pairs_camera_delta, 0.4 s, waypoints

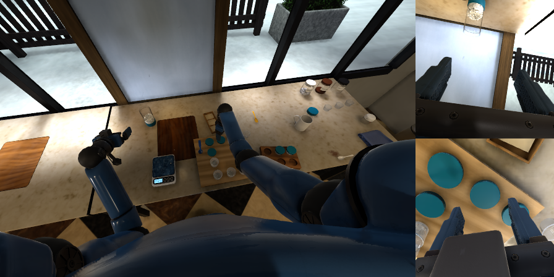R 89 -25 974, 0 54 84, 57 -69 44, 68. L -422 -30 709, -15 -42 90, -98 16 -10, 94. Base. Head -10 57. Camera 894, 0 -54 -84

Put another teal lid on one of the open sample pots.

R: position x=+0 y=+31 z=+48 rotation rx=+0.0 ry=-0.1 rz=+0.0 | L: position x=+0 y=+0 z=+0 | base forward=+0 left=+0 turn_left=+0.0 | head pan=+0.0 tilt=-0.1
